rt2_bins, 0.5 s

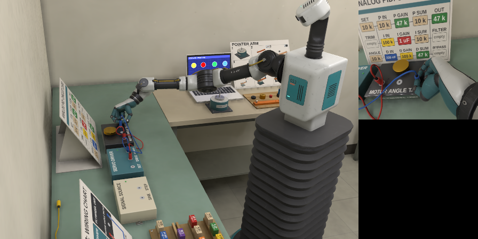R 496 -665 62, 45 49 -75, 74 -67 0, 2, tips 19 34 106, 18 57 108, 7 45 63, -10 43 56, -22 42 51. Base. Camera 1376 798 977, -58 -67 -46, -77 64 4

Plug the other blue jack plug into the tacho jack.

0 128 128 121 128 128 128 255 127 128 128 128 128 129 128 128 128 128 128 128 128 128 128 128 128 128
